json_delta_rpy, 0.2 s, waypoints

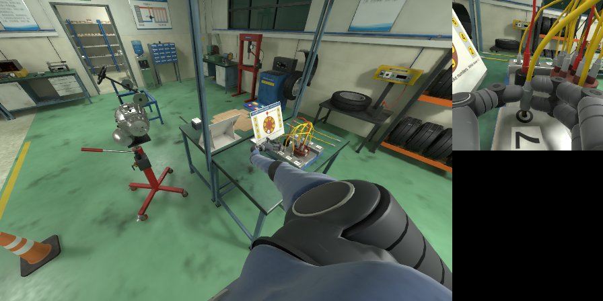R 650 -1113 918, -18 -98 -11, -98 17 6, 8, tips 0 -17 158, 15 13 159, -15 14 160. Base. Head -40 39. Camera 122 -66 1731, 59 -49 -64, -64 -77 0

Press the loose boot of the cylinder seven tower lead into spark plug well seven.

{"arm": {"position": {"x": 0.0, "y": 0.0, "z": -4.0}, "rotation": {"roll": -0.8, "pitch": -0.5, "yaw": 0.1}, "grip": 0.00, "thumb": {"thumb_x": 0.0, "thumb_y": 16.9, "thumb_z": -9.9}, "index": {"index_x": 0.0, "index_y": -14.8, "index_z": -8.2}, "middle": {"middle_x": 0.0, "middle_y": -15.5, "middle_z": -8.2}}, "head": {"pan": 0.9, "tilt": 0.1}}
